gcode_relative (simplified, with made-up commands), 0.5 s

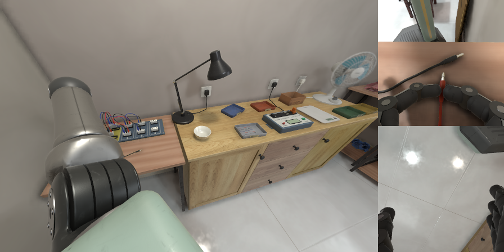R 322 -411 -5, 0 0 -100, 0 100 0, 126, tips 0 -75 145, 23 74 147, 0 74 147, -23 74 147. L -2 674 0, -27 -71 -65, -88 46 -14, 1, tips 0 12 128, 23 -97 133, 0 -7 131, -23 -100 132. Base. Head 45 38. Camera 112 61 551, 56 56 -62, 71 -71 0

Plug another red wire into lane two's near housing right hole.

T1 G91 G1 X0.0 Y0.6 Z0.3
T2 G91 G1 X0.1 Y0.6 Z32.3 A0.1 B-0.1 C0.1 S0.0
T2 M100 (thumb) 0.0 0.8 2.2
T2 M100 (index) 0.0 10.2 6.6
T2 M100 (middle) 0.0 -1.9 4.1
T2 M100 (ring) 0.0 7.1 3.5
